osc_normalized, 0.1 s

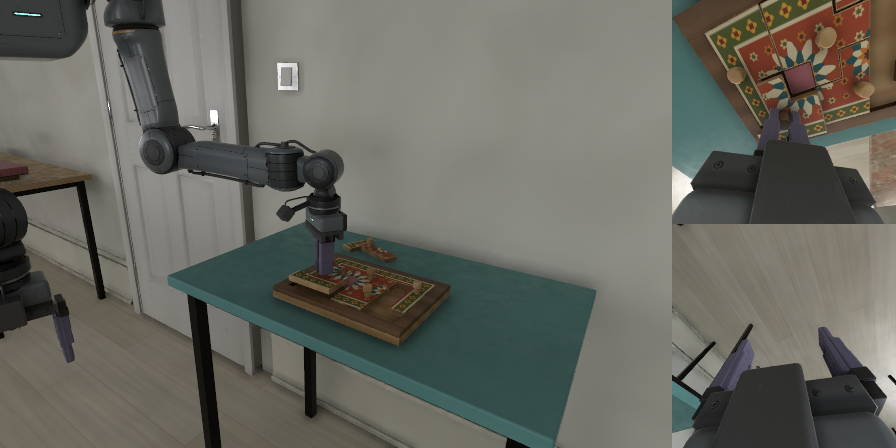R 387 -60 66, 0 0 -100, 0 -100 0, 94. L 387 464 66, 0 0 -100, 95 -30 0, 16. Base. Camera 1034 -46 434, -73 61 -32, 64 77 0

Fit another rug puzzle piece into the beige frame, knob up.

[0.000, 0.000, 0.000, 0.000, 0.000, 0.000, -1.00, 0.004, 0.004, 0.000, 0.000, 0.000, 0.000, 0.99, 0.000, 0.000, 0.000]
